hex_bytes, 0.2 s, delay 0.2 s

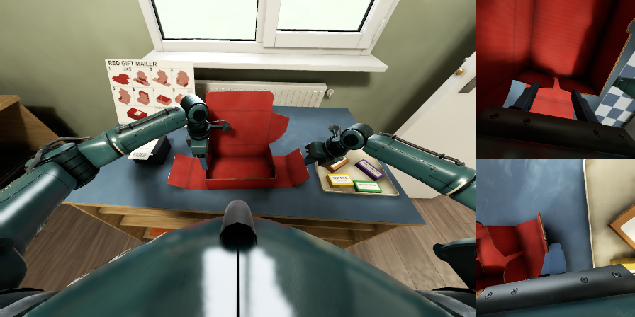R 260 484 387, -32 91 28, 94 33 1, 0. L -118 450 378, 0 100 0, 1 0 -100, 63. Base. Head 0 50. Camera 533, 0 76 64, 100 0 0

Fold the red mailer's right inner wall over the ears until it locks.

81B68979B9048CD870A4F800800800800800800698800800800800800
